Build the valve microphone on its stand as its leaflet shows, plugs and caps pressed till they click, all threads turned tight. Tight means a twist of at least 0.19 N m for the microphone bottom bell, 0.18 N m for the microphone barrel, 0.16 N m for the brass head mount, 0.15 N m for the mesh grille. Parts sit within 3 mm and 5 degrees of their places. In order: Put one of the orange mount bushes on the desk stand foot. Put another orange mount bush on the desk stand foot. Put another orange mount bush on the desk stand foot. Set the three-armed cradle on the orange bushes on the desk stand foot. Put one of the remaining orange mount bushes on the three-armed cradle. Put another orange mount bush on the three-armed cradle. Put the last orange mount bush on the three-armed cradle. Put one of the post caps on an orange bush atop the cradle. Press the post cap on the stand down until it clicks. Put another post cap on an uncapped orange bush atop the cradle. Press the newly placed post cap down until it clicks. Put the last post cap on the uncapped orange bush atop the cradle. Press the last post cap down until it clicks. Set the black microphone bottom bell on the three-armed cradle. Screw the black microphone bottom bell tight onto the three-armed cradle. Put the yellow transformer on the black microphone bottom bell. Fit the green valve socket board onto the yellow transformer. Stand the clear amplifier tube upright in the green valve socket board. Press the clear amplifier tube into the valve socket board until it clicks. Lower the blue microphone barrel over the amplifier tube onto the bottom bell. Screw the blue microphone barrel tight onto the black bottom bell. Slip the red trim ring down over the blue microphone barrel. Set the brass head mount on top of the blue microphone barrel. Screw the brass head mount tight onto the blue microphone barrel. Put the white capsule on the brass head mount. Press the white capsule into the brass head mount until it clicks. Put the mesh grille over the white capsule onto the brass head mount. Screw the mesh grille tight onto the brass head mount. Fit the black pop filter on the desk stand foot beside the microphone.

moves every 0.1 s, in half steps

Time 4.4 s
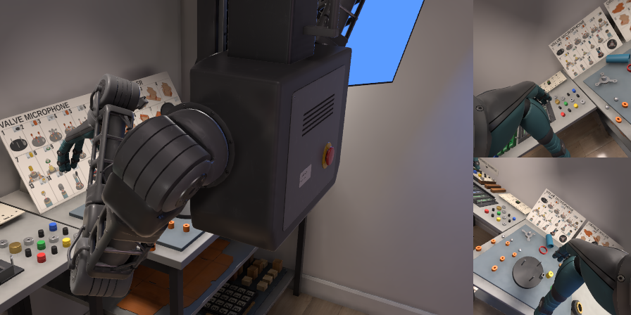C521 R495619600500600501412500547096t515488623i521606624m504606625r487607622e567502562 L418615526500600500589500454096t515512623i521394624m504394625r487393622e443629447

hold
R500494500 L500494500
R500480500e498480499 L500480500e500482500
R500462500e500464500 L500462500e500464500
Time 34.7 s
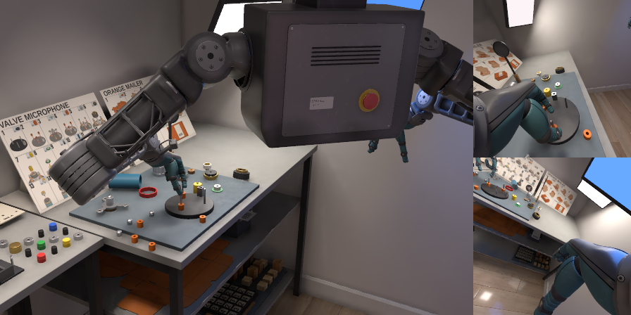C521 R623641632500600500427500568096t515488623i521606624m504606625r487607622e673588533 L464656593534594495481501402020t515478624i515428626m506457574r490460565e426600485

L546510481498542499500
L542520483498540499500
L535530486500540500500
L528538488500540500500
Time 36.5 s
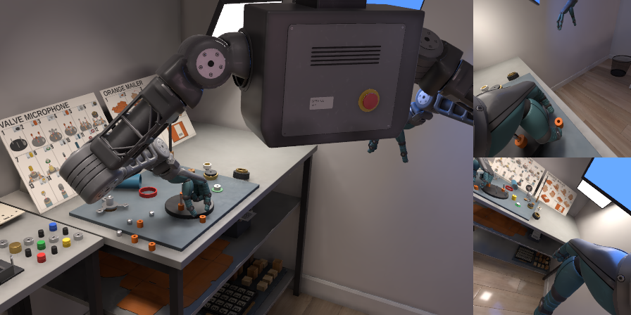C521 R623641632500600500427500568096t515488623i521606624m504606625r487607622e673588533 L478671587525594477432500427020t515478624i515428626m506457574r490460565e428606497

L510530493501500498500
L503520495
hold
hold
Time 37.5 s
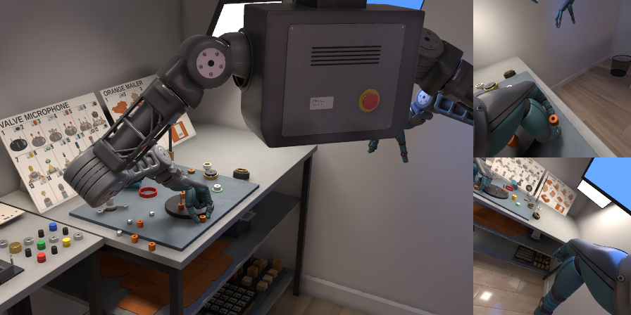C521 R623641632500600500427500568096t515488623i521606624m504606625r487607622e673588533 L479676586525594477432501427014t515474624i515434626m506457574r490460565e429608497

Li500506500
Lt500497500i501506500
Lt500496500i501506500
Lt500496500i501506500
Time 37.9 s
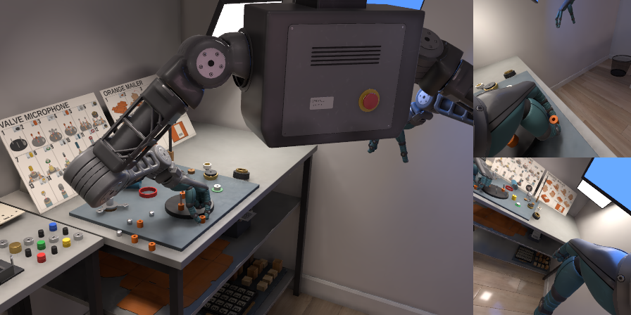C521 R623641632500600500427500568096t515488623i521606624m504606625r487607622e673588533 L479676586525594477432501427007t515470624i516441626m506457574r490460565e429608497

Lt500499500i500503499
Lt500495498i500507497m500500499
Lt501490497i502510496m500500497r500500497
Lt501488496i502511496
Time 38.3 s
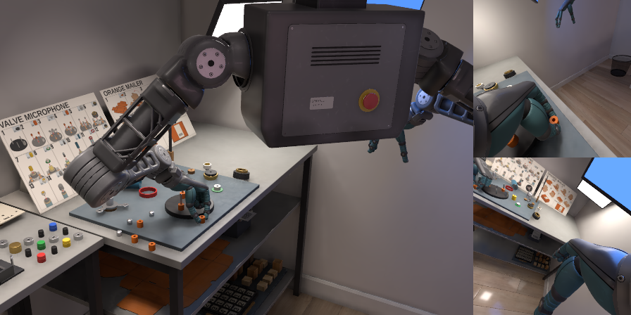C521 R623641632500600500427500568096t515488623i521606624m504606625r487607622e673588533 L479676586525594477432501427006t515470624i516443625m506457573r490460565e429608497

L500496500t501488497m500500497r500500497
L500476500500496500500m500500497r500500497
L500452500500492500500m500500497
L498428503500480500500m500500497r500499497
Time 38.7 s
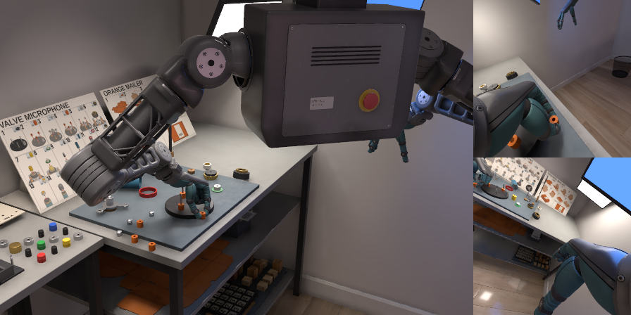C521 R623641632500600500427500568096t515488623i521606624m504606625r487607622e673588533 L479671586526594478434501425005t515470624i516443625m506457569r490460561e428606496

L499418509500468500500
L499426532500462500500m500500497r500499497e495488487
L499444556500460500500e511516508
L502470580500460500500m500500497r500499498
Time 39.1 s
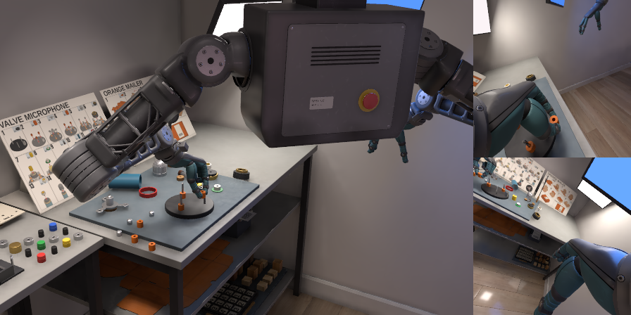C521 R623642632500600500427500568096t515488623i521606624m504606625r487607622e673588533 L479657592530594485454500411005t515470624i516443625m506456566r490459557e426603493

L501490584500462500500
L500506572500470500500
L500512554500476500500m500499499r500499499
L499510529500486500500
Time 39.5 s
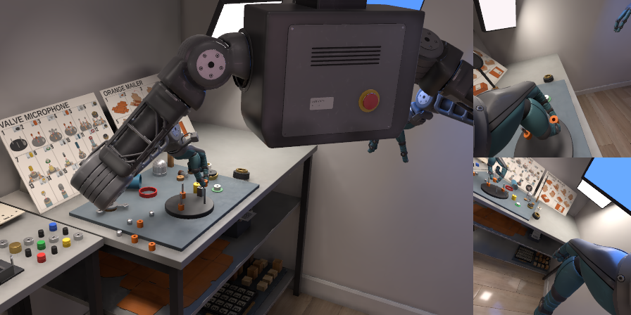C521 R623641632500600500427500568096t515488623i521606624m504606625r487607622e673588533 L479656607533594492475500403005t515470624i516443625m506456564r490458556e432612501

L499506512
hold
hold
hold
L502504501498500503500
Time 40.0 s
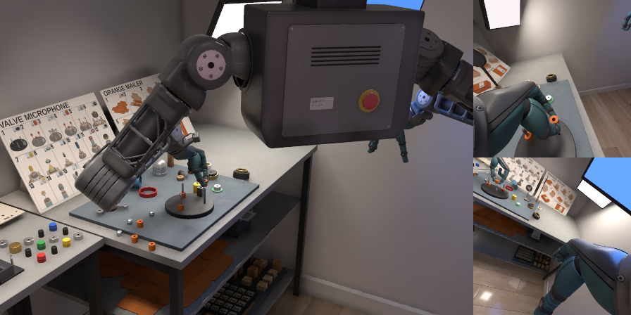C521 R623641632500600500427500568096t515488623i521606624m504606625r487607622e673588533 L479657608533594492477500403006t515470624i516443625m506455563r490457556e433612501

L500508503494500505500
L502512504494500505500
L502514501495500504500
L500518500
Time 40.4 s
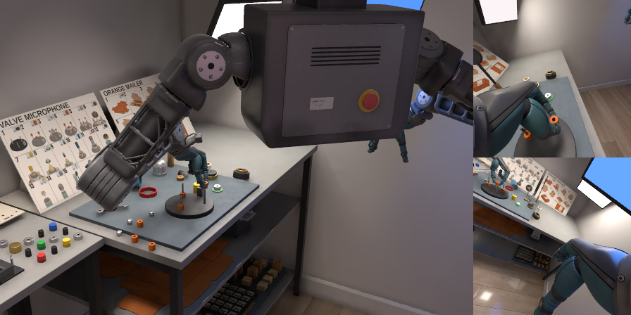C521 R623641632500600500427500568096t515488623i521606624m504606625r487607622e673588533 L479659609531595489477496403006t515470624i516443625m506455563r490457556e434613504

L500528500
L500544500
L501556498
L500550500
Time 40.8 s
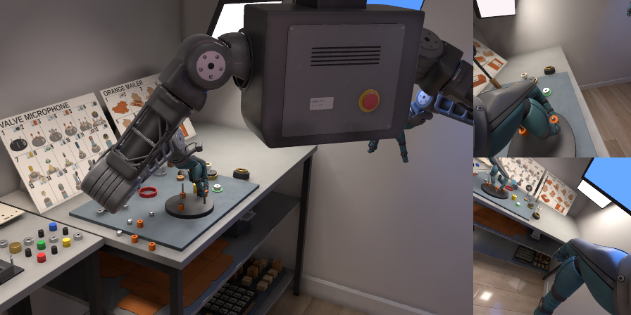C521 R623641632500600500427500568096t515488623i521606624m504606625r487607622e673588533 L479667609530595488477495403006t515470624i516443625m506455563r490457556e436615504

L498538499
L498520499
hold
hold
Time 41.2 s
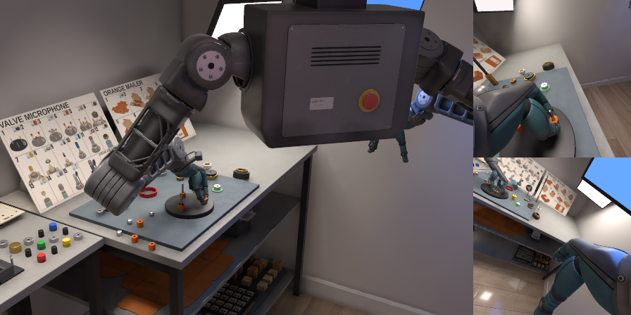C521 R623641632500600500427500568096t515488623i521606624m504606625r487607622e673588533 L479672609530595489477496403006t515469624i516443625m506455563r490457556e437616504

Lt501491498i501508498
Lt500497499i500503499
Lt500501500i500499500
Lt500503500i500497500
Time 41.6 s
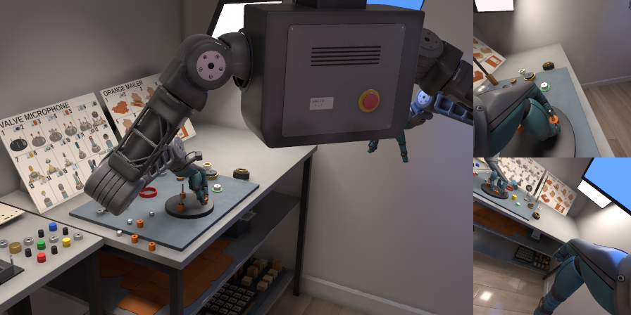C521 R623641632500600500427500568096t515488623i521606624m504606625r487607622e673588533 L479672609530595489477496403007t515470624i516442626m506455563r490457556e437616504

Lt500505500i500495500
Lt500507500i499490499m500500502r500502504
Lt500503500m500501507r500503506
Li499495500m500501505r500502508
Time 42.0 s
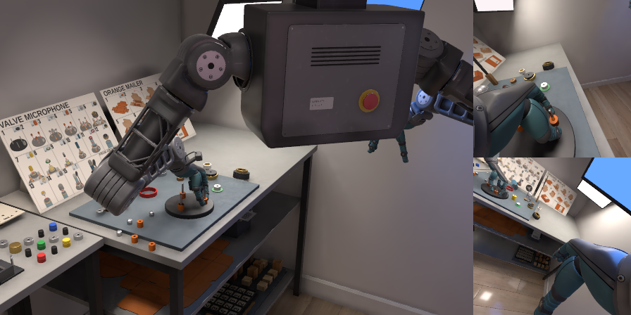C521 R623641632500600500427500568096t515488623i521606624m504606625r487607622e673588533 L479672609530595488477495403017t515476624i515433625m506456566r490459559e437616504

L499498502t500498500
L483484507t500499500m500501504r500500504
L465466512500498500500i500501500
L443444511502492504500
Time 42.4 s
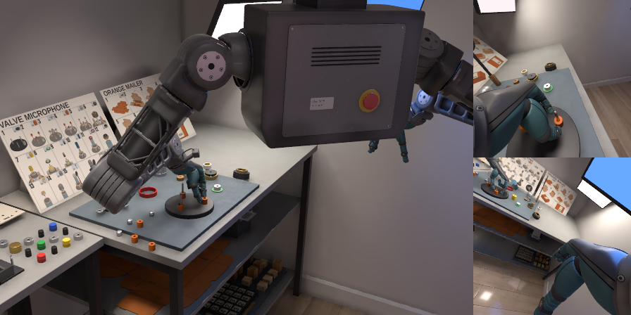C521 R623641632500600500427500568096t515488623i521606624m504606625r487607622e673588533 L476669610530595489478496403016t515475624i515431625m507458571r490460565e435614504

L432432503503484510500m500500502
L419436493505480513500m500499502
L411448488504478515500
L400470485502478514500e477466464
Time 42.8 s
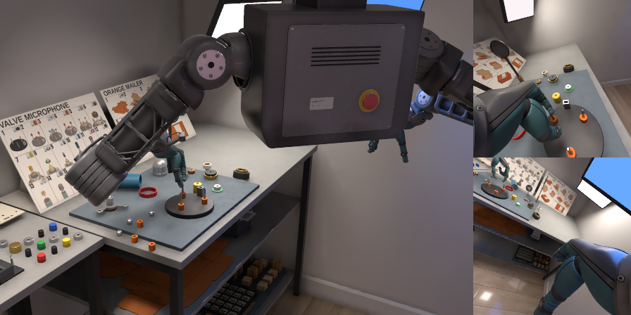C521 R623641632500600500427500568096t515488623i521606624m504606625r487607622e673588533 L460657610524597495491497400016t515475624i515431625m507457574r490460566e428607499

L394488483502478514500
L391500484502478514500
L391502484501476516500
L393500485501476516500
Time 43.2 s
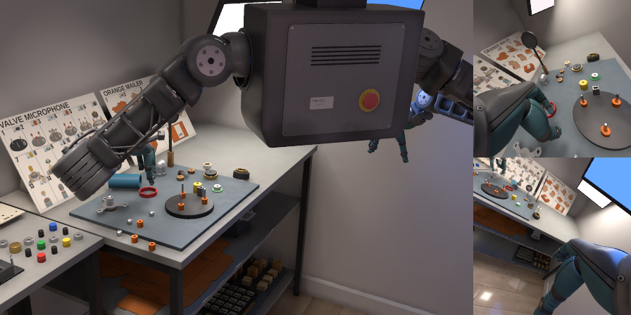C521 R623642632500600500427500568096t515488623i521606624m504606625r487607622e673588533 L437655606514599500507499400016t515475624i515431625m507457574r490460566e425601492

L393502485501478516500
L394508486500478514500
L399518487498478516500
L424528490498482513500
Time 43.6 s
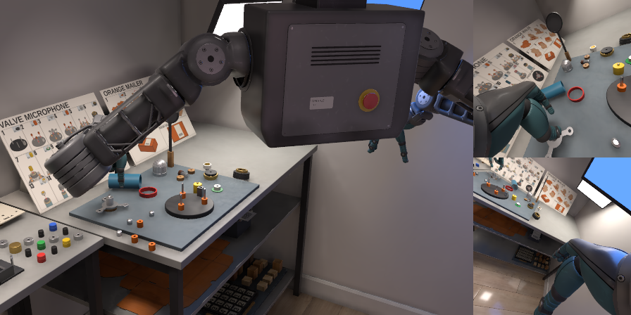C521 R623642632500600500427500568096t515488623i521606624m504606625r487607622e673588533 L415657604504600501523500403016t515475624i515431625m507457574r490460566e423598489

L451532492499488509500
L476524495499492504500
L491510499500496503500
L499502502
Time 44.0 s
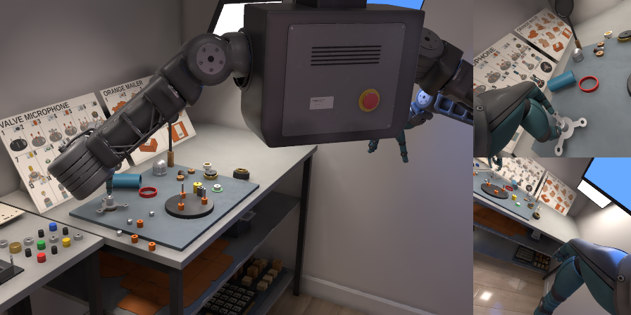C521 R623641632500600500427500568096t515488623i521606624m504606625r487607622e673588533 L408661602500600501529501404016t515475624i515431625m507457574r490460566e425600490

hold
hold
hold
L500520500t500505500i500496500
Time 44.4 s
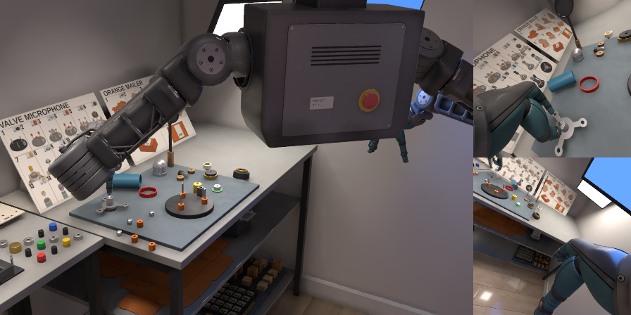C521 R623641632500600500427500568096t515488623i521606624m504606625r487607622e673588533 L408662603500600501529501404016t515475624i515431625m507457574r490460566e425600490

L500540500
L500548500
L502540501
L500524500i500499500
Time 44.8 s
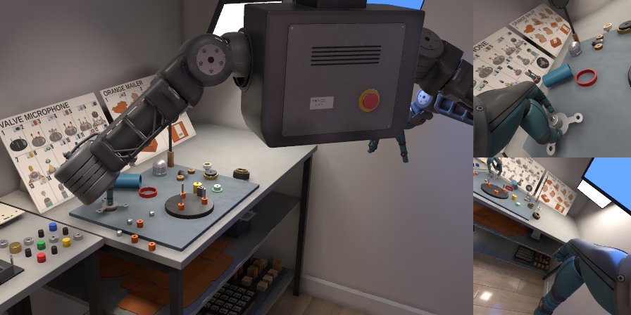C521 R623641632500600500427500568096t515488623i521606624m504606625r487607622e673588533 L408670603500600501529501404023t515480624i515427625m507457574r490460566e427603491

hold
hold
L500500500
Lt500495500i500505500
hold
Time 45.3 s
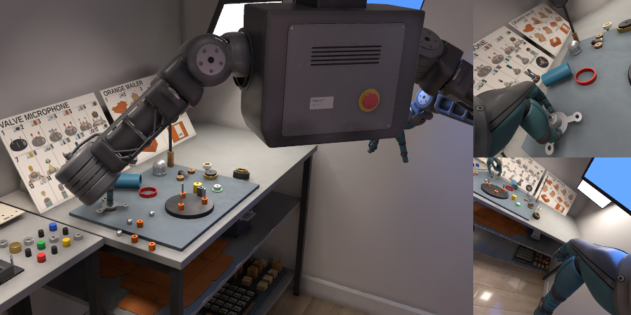C521 R623641632500600500427500568096t515488623i521606624m504606625r487607622e673588533 L408671603500600501529501404020t515477624i515429626m507457574r490460566e427604491

Li500505500
Lt500497500i500506500
Lt500497500
Lt500497500i500506500
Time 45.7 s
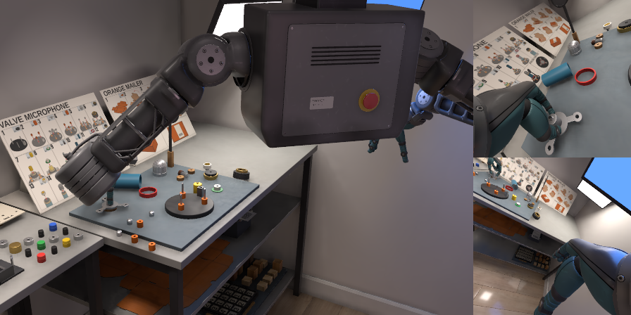C521 R623641632500600500427500568096t515488623i521606624m504606625r487607622e673588533 L408671603500600501529501404013t515473624i515435626m507457574r490460566e427604491

Lt500496500i500506500
Lt500496500i501506500
Lt500499500i500503499
Lt500493498i501508497m500500499r500500499
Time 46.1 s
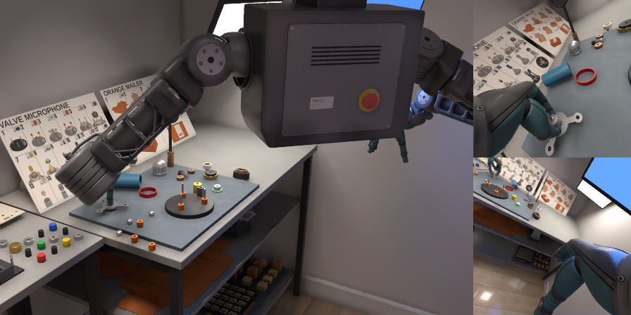C521 R623641632500600500427500568096t515488623i521606624m504606625r487607622e673588533 L408671603500600501529501404010t515473625i515439626m507457574r490460566e427604491

Lt501486496i502514495m500500497r500500497
Lt502482495i503516494
L500496500t502483495m500500497r500500497
L500472500t502483495i503517494m500500497r500500497
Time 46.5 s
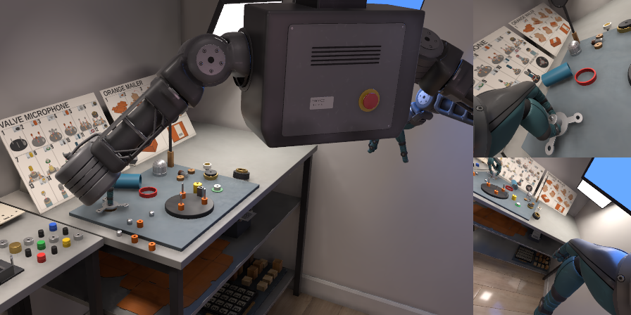C521 R623641632500600500427500568096t515488623i521606624m504606625r487607622e673588533 L408670603500600501529501404008t515471624i516440625m507456571r490460562e427604491

L504444501m500500497
L524420505m500500497r500499497
L550416506
L580438508m500500497r500499497
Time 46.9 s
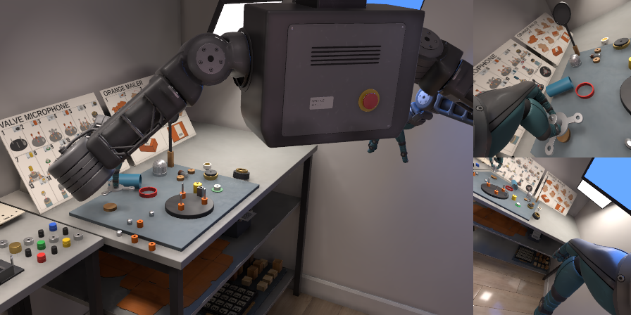C521 R623641632500600500427500568096t515488623i521606624m504606625r487607622e673588533 L415655603499600501529501404008t515471624i516440625m507456567r490459559e425600489

L602468509498500499500
L613488510m500500497r500499498
L616496509
L615500511
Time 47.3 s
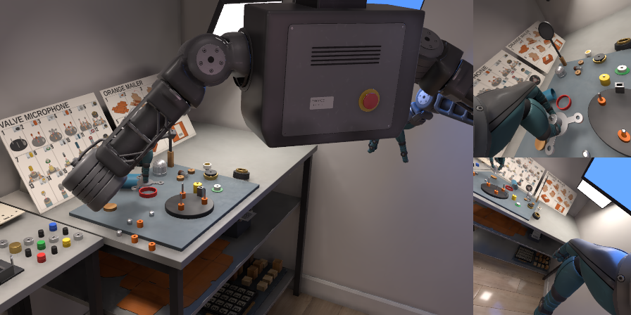C521 R623641632500600500427500568096t515488623i521606624m504606625r487607622e673588533 L438653605500600500529500404008t515471624i516440625m507456564r490458556e431607491

L617500512m500499499r500499499
L617500512
L612502509
L593508508
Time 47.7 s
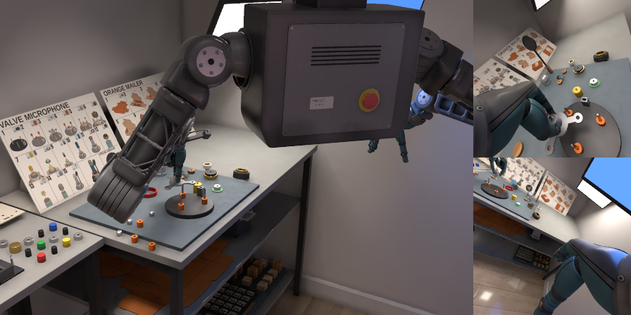C521 R623641632500600500427500568096t515488623i521606624m504606625r487607622e673588533 L461653607500600500529500404009t515471624i516440625m507455563r490457555e441616496

L570512506
L536510504
L514504500
hold
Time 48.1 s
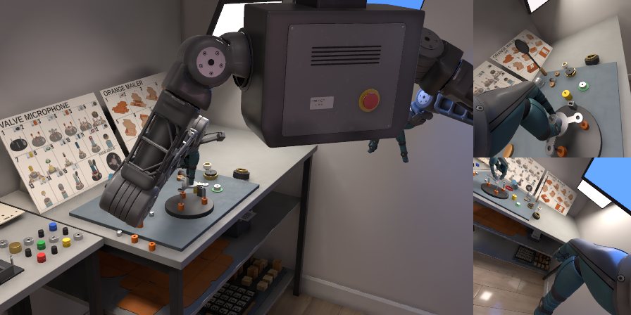C521 R623641632500600500427500568096t515488623i521606624m504606625r487607622e673588533 L468655608500600500529500404009t515471624i516440625m507455563r490457555e446620498

L500500500
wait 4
L497506500502498501500
L497512500502494501500t503482495i502516494
L498514499
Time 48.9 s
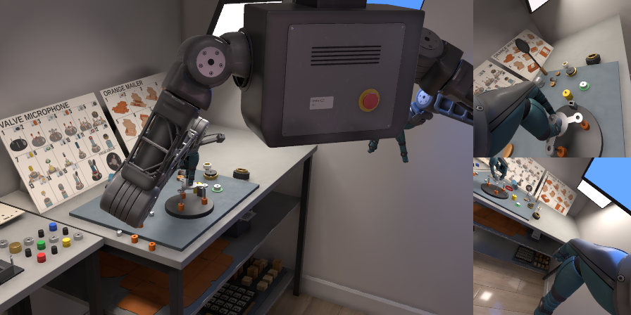C521 R623641632500600500427500568096t515488623i521606624m504606625r487607622e673588533 L467656608500600501531501405009t515471624i516440625m507455563r490457555e447620498

L500516500
L499526502
L500538500
L500540500
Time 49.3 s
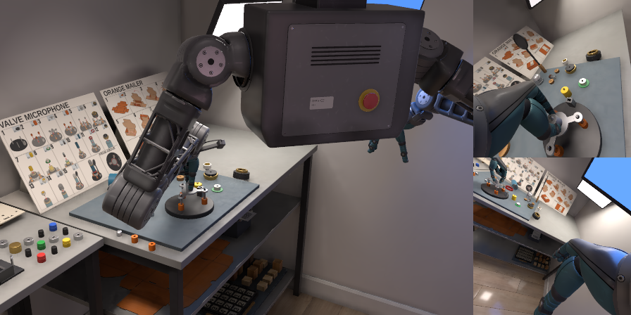C521 R623641632500600500427500568096t515488623i521606624m504606625r487607622e673588533 L467661608500600501532501405009t516471624i516440625m507455563r490457555e448621497

L500532500
L500518500
hold
hold
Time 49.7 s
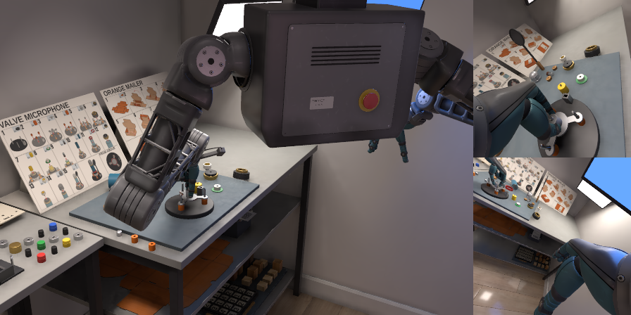C521 R623641632500600500427500568096t515488623i521606624m504606625r487607622e673588533 L467666608500600501532501405009t516471624i516440625m507455563r490457555e449621497

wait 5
L499500502t501491498i501508498
Lt500499500i500501500
Lt500502500i500498500
Lt500504500i499496500
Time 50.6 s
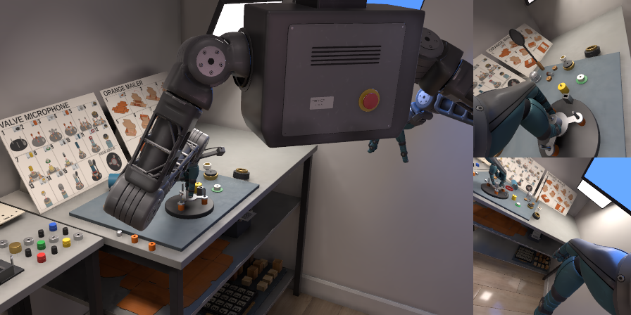C521 R623641632500600500427500568096t515488623i521606624m504606625r487607622e673588533 L467665608500600501532501405011t515473625i515438626m507455563r490457555e449621497

Lt500508500i499490500m500500502r500501503
Li500491500m500501505r500502506
Lt500502500m500501504r500503506
Lm499501507r500501506
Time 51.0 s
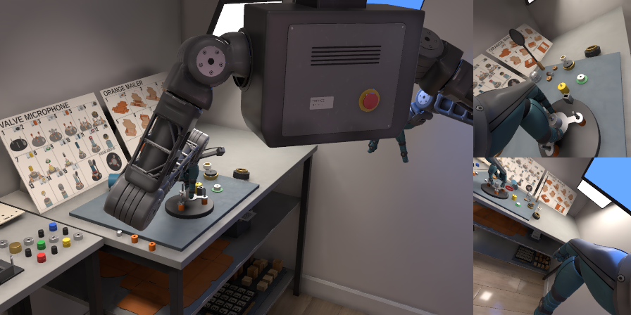C521 R623641632500600500427500568096t515488623i521606624m504606625r487607622e673588533 L467666608500600501532501405022t515479625i515429626m507456567r490459561e449621497

Lm499500506r500500505
Lm500500505
L500486500
L500460500
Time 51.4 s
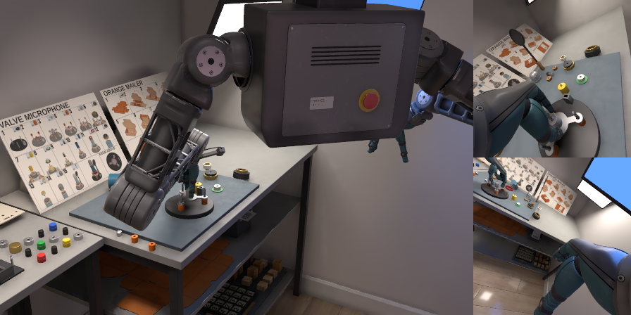C521 R623641632500600500427500568096t515488623i521606624m504606625r487607622e673588533 L467665608500600501532501405021t515478625i515428626m506457573r490459566e449621497

L488442489
L471442469
L447468447
L433506432498502499500
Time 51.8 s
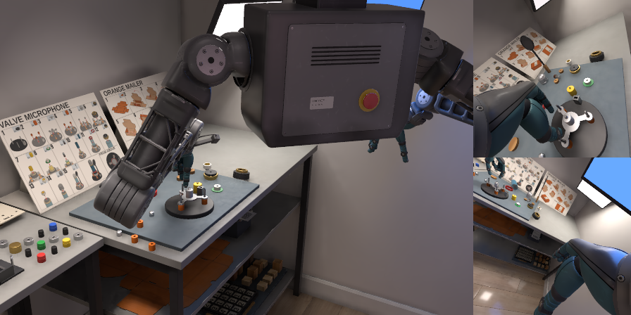C521 R623641632500600500427500568096t515488623i521606624m504606625r487607622e673588533 L462655603500600501532501405021t515478625i515428626m507457574r490459566e443617492

L423534425e452430416
L423542422500502500500
L422542424500502500500
L424544424
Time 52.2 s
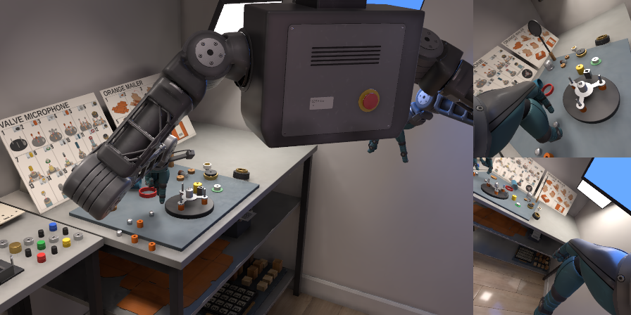C521 R623641632500600500427500568096t515488623i521606624m504606625r487607622e673588533 L446662587500600501530501405021t515478625i515428626m507457574r490459566e435602475

L433538435498502499500
L450528449
L469516471
L487508488
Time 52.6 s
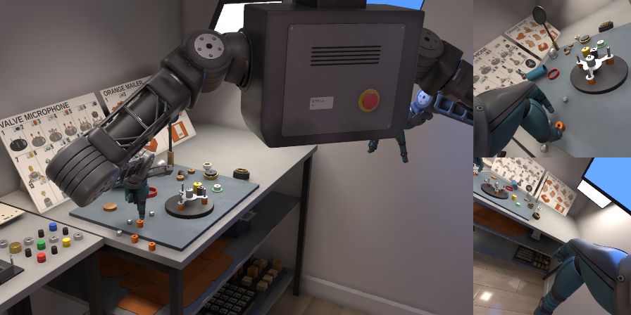C521 R623642632500600500427500568096t515488623i521606624m504606625r487607622e673588533 L435668577501600500529500404021t515478625i515428626m507457574r490459566e432592467

L497504498
hold
hold
hold
L500514500
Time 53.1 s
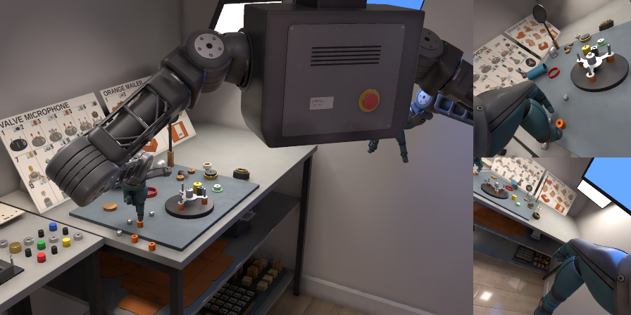C521 R623641632500600500427500568096t515488623i521606624m504606625r487607622e673588533 L435669576500600500529500404021t515478625i515428626m507457574r490459566e432592467

L503530500500500503500
L503536500
L503532500
L499518502
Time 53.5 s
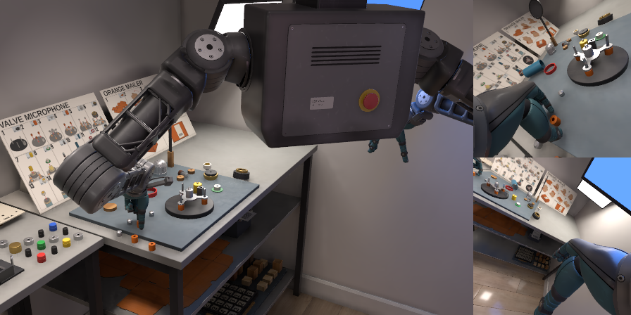C521 R623641632500600500427500568096t515488623i521606624m504606625r487607622e673588533 L435675576499600500529500404021t515478625i515428626m507457574r490459566e435595467

hold
hold
L501500498
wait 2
Lt500494500i500506500
hold
Lt500495500i500506500
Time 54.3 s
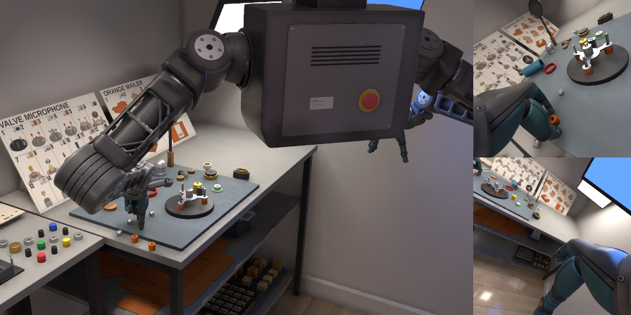C521 R623641632500600500427500568096t515488623i521606624m504606625r487607622e673588533 L435676576499600500529500404015t516474625i515432626m507457574r490459566e435596468

Lt499495500i500506500
Lt499495500i500506500
Li500506500
Lt500495500i501506500
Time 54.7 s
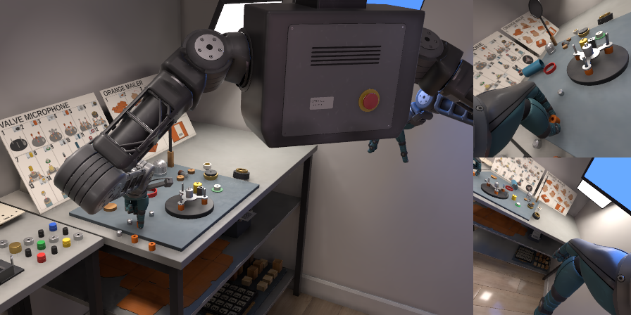C521 R623641632500600500427500568096t515488623i521606624m504606625r487607622e673588533 L435676576499600500529500404007t515469625i515439626m507457574r490459566e435596468

Lt500497499i500504499
Lt501493498i501507498m500500499r500500499
Lt501489496i502511496m500500497r500500497
L500486500500502500500t501488496i502511496
